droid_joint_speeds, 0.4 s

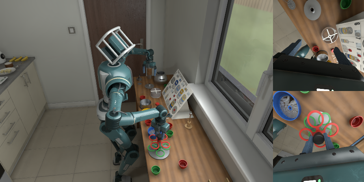R joints 76 100 -84 122 -92 82 157, 298 -443 143, -1 0 -100, 72 -70 0, 35. L joints 92 75 -80 126 -83 99 -78, 349 303 233, 0 1 -100, 77 -64 -1, 110. Torso joints 411. Base. Camera 80 -1322 1057, 7 85 -53, 99 -10 -3

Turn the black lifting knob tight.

[0.00, 0.01, 0.00, 0.00, 0.01, -0.02, -0.03, 0.54, 0.00, 0.00, 0.00, 0.00, 0.00, 0.00, 0.00, 0.00, 0.000, 0.000, 0.000, 0.000]
